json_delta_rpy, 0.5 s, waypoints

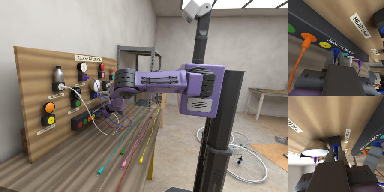R 654 -34 210, 78 62 -2, 0 -3 -100, 17. L 644 -13 83, 76 -38 -53, -1 -82 57, 19. Base. Camera 192 827 435, 17 -96 -22, -98 -19 6

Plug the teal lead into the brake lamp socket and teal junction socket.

{"right": {"position": {"x": -90.0, "y": -26.2, "z": 5.0}, "rotation": {"roll": -9.0, "pitch": 8.2, "yaw": -9.2}}, "left": {"position": {"x": -121.8, "y": 10.8, "z": 14.9}, "rotation": {"roll": 2.6, "pitch": 2.2, "yaw": 7.9}}, "base": {"forward": 0.1, "left": 0.0, "turn_left": 0.0}}
